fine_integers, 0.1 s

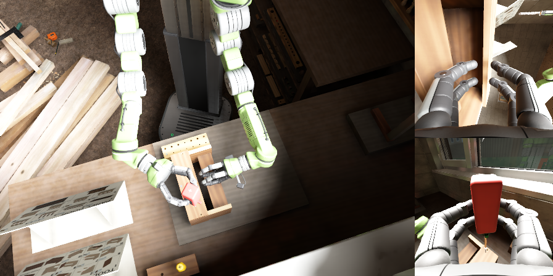R 687 211 1214, 33 93 -16, 94 -33 0, 35, tips 17 -22 144, 18 28 147, -18 29 147, -18 -22 144. L 568 220 974, 51 -83 -24, 12 -21 97, 23, tips 19 19 147, 18 -20 146, -18 -19 146, -18 19 147. Base. Camera 888 334 2208, -37 -11 -92, -24 97 -2
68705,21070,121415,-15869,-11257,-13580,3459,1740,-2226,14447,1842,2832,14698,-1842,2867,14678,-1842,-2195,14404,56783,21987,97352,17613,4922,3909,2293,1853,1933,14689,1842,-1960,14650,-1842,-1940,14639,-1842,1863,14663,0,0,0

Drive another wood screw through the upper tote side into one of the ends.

69736,22473,119093,-16238,-10949,-13871,1960,1823,1472,12404,1942,-2669,11295,-1742,-2537,11375,-1742,2604,11105,56741,21947,97383,17610,4906,3916,2273,1853,1950,14689,1842,-1981,14681,-1842,-1973,14671,-1842,1874,14658,-2,-5,-1
